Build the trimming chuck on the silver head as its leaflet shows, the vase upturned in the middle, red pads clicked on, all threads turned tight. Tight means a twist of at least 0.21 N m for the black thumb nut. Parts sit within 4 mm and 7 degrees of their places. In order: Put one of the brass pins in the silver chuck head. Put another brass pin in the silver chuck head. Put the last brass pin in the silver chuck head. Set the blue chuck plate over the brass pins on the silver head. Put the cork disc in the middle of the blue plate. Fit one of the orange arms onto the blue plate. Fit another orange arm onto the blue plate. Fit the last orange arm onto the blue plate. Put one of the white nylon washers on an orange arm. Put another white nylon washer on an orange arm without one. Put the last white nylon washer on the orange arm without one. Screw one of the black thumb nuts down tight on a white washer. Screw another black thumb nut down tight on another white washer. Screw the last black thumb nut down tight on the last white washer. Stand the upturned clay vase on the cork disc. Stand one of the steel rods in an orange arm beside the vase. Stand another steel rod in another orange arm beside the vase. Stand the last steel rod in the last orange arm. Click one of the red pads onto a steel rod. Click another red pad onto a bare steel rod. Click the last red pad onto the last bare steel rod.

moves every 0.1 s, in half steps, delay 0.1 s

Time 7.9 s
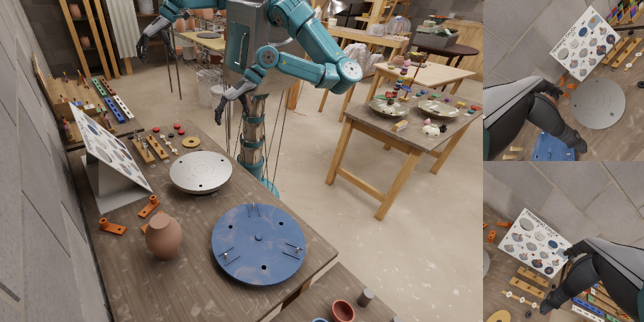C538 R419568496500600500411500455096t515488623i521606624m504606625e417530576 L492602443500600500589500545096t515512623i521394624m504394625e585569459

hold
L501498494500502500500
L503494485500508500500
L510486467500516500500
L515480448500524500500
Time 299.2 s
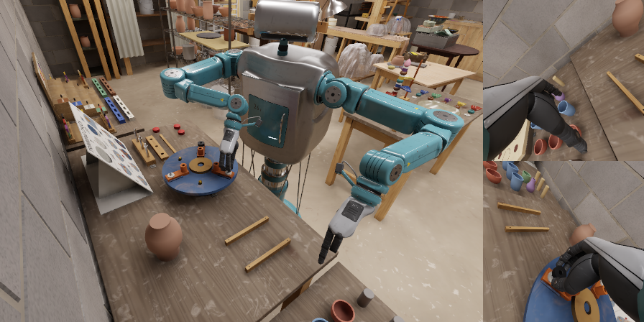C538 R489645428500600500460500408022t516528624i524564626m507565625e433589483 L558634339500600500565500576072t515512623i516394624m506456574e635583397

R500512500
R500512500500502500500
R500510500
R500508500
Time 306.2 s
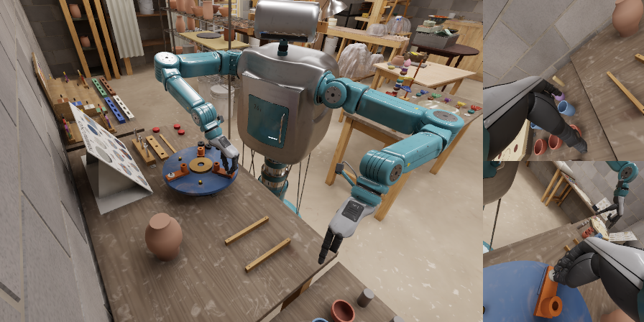C538 R489648427499600500570501428000t515539625i524552626m507552626e426576494 L558634339500600500565500576072t515512623i516394624m506456574e635583397

R500500500500578500500t501506497i499497498m499498498
R500500497500588500500
R502498496497596500500t501507498i500496499m500496499
R500500497498602501500t501507498i499497499m500496499
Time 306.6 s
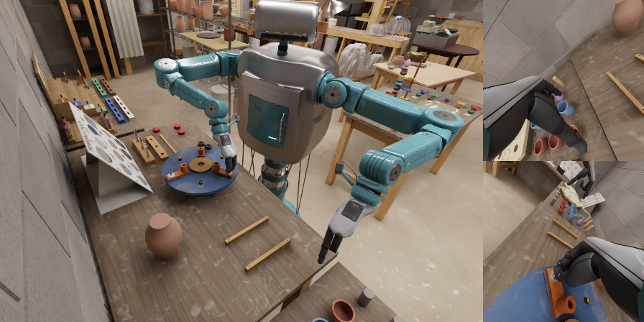C538 R489648428500600501519501402000t515542623i524550625m506551625e427587492 L558634339500600500565500576072t515512623i516394624m506456574e635583397

R499500498498608501500t501508498i499496499e552536434
R499500498498610501500t501509497m499496498
R499500498500610503500t501510497i499496499m499495498e573528425
R500502500501608502500t502510496i498495498m500495497e577496424
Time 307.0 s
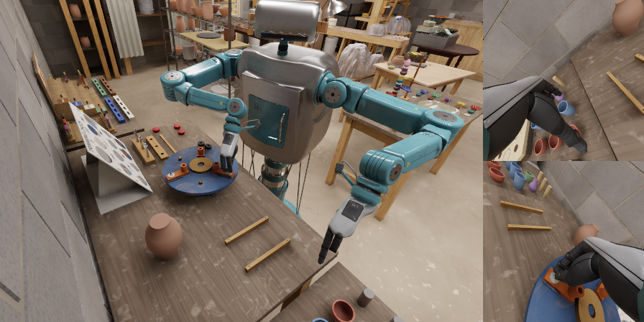C538 R489647427501600499445500417000t515543624i524550625m506550625e439594479 L558634339500600500565500576072t515512623i516394624m506456574e635583397

R501502502502608503500t502510496m500495497e580470427
R501500502502608503500e577476439
R501500502501594502500t502511496i498494498m499493497e562480456
R501500502501574502500e545476470
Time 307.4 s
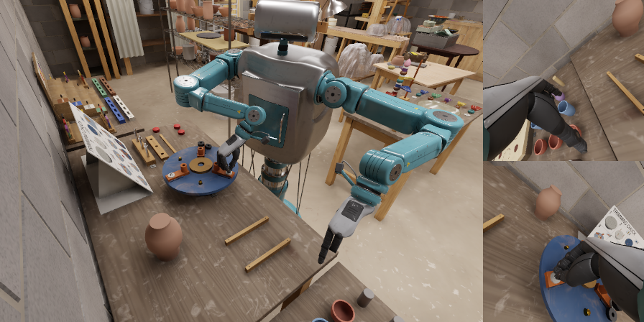C538 R489648427500600499402500479000t515543623i523550625m507551625e453589467 L558634339500600500565500576072t515512623i516394624m506456574e635583397

R501500502503546500500e526480482
R504500502502520499500
hold
hold
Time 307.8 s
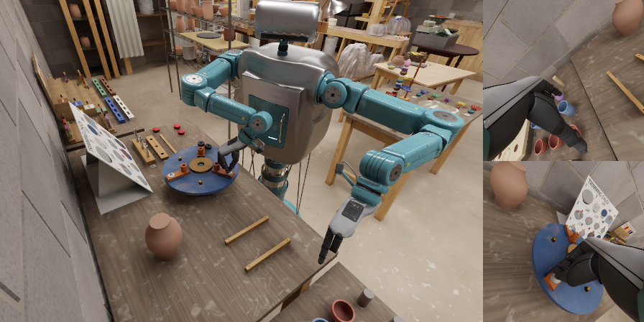C538 R489647427500600499400500507000t514543623i523549625m506551626e456587465 L558634339500600500565500576072t515512623i516394624m506456574e635583397

R503500500503498500500
R503500500503492500500t502506497i500500499m500497497
R503496500502480499500t501494500i501509501m500508499
R501490502502466499500t501482501i503519501m500518500e480494510
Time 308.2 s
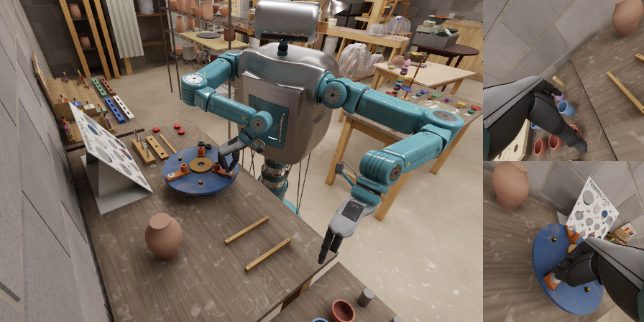C538 R489647427500600500400500500000t514542623i523550625m507553625e455586465 L558634339500600500565500576072t515512623i516394624m506456574e635583397

R498492501500442500500t501480501i501521500m500515500e468504520
R498498501500420500500i500516500m500513501e454506531
R500500500500406500500i499508499m500506500
R500500500500398500500
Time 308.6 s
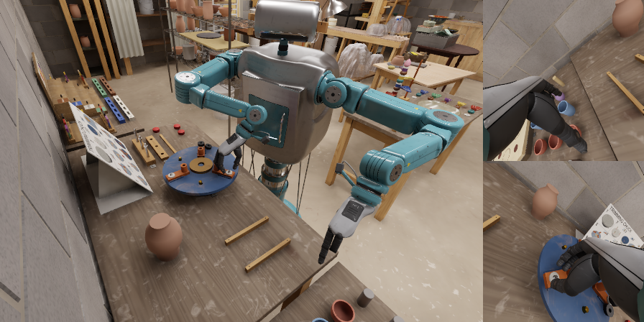C538 R489646427500600500414500449032t515523624i524571626m507570625e447585471 L558634339500600500565500576072t515512623i516394624m506456574e635583397

R500500500502394499500i500501499
R498500501502394499500e431468567
R498500501502394499500
R498500501500394500500e446470570
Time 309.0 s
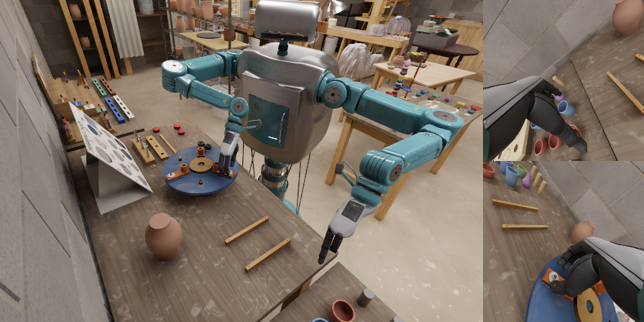C538 R489646427499600501474500403034t515522624i524571626m507571625e433579484 L558634339500600500565500576072t515512623i516394624m506456574e635583397

R500500500502394499500
R500500500502398499500
R499498498500416497500e493450521
R498498497500434497500
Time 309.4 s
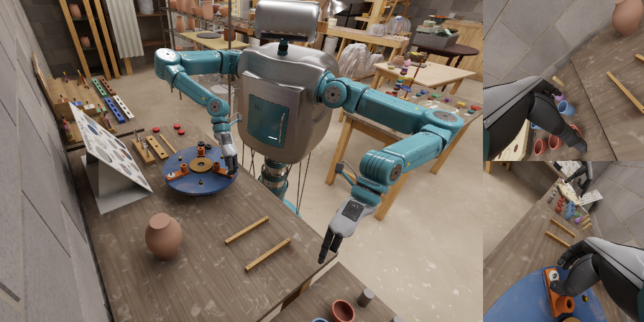C538 R489646428498600500544501410035t515522624i524571626m507571625e427571493 L558634339500600500565500576072t515512623i516394624m506456574e635583397

R498498497500444497500
R498500497500446497500e503502495
R498500497500444500500e487556506
R499500498500440500500e483594508
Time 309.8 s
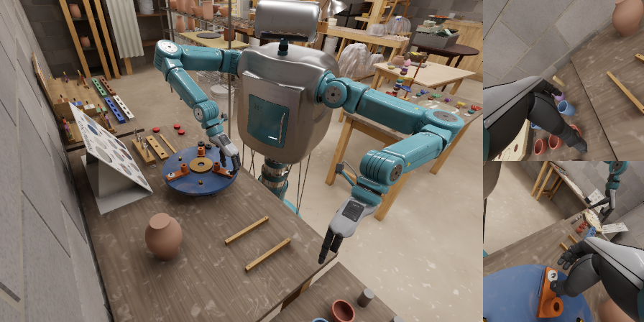C538 R489646427499600500576501435035t515522624i524571626m507571625e428571492 L558634339500600500565500576072t515512623i516394624m506456574e635583397

R500500500500436500500e496598498
R501500502500424500500e514588479
R500502500500406500500
R500502500500396500500
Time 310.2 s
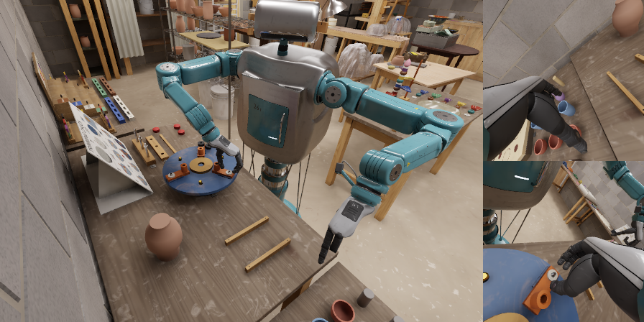C538 R489646427499600500599500485035t515522624i524572626m507571625e430589488 L558634339500600500565500576072t515512623i516394624m506456574e635583397

R502500499500394500500
R502500499501406502500e564500432
R502500499501426502500
R500500500500454503500
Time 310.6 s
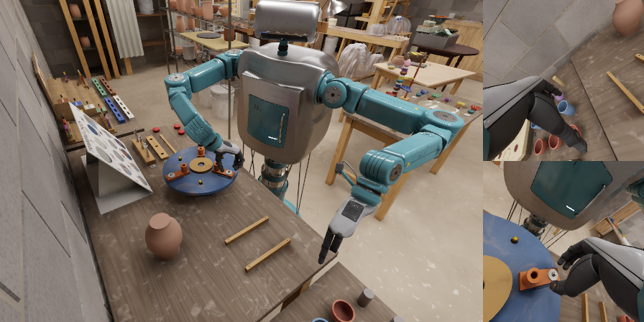C538 R489646427501600500587499550035t515522624i524572626m507571625e442591475 L558634339500600500565500576072t515512623i516394624m506456574e635583397

hold
hold
R499500498501500502500
hold
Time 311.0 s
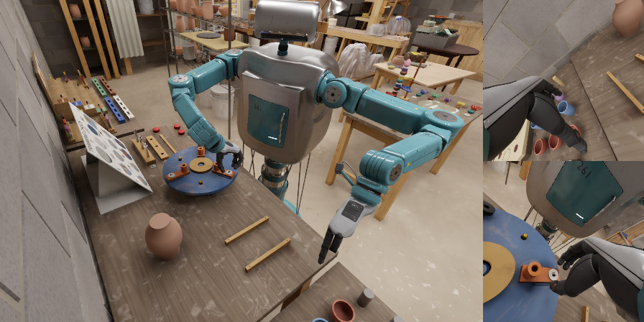C538 R489646427500600500582500557035t515522624i524572626m507571625e443590474 L558634339500600500565500576072t515512623i516394624m506456574e635583397

R500500500
Rt500501500i500498500m500499500
R500504500499502498500t500505500i500494500m500495500
R501510502497504500500
